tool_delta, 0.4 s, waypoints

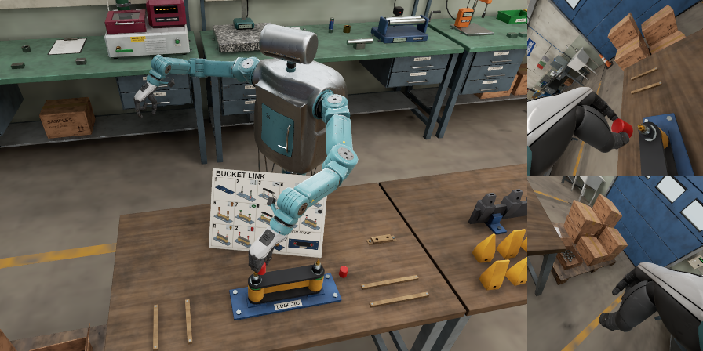R -500 845 1500, 0 100 0, -83 0 -55, 26, tips 15 19 124, 15 75 125, 6 44 74. L 7 910 724, 0 100 0, 72 0 70, 12, tips 16 -27 124, 15 -63 125, 7 -45 63. Base. Camera 1118, 1 62 79, 100 -2 0

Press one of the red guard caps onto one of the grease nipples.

R500500500500500500501t500500500i500500500m500500500 L517498514499500500488t503479494i503520493m500500501 B500500500
